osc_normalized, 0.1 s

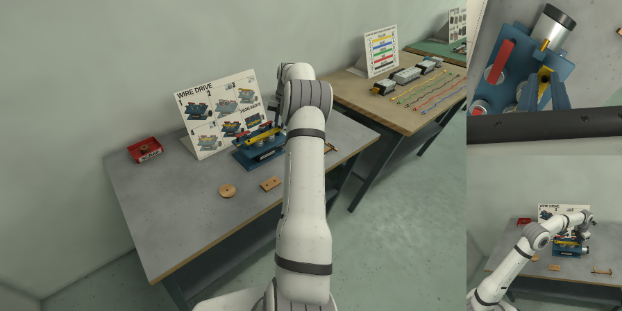R 712 -251 140, 0 0 -100, -55 -83 0, 16. Base. Camera 4 130 696, 70 -18 -69, -24 -97 0

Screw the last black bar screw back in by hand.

[0.000, 0.000, 0.000, -0.001, 0.000, 0.005, 1.00, 0.000, 0.000, 0.000]
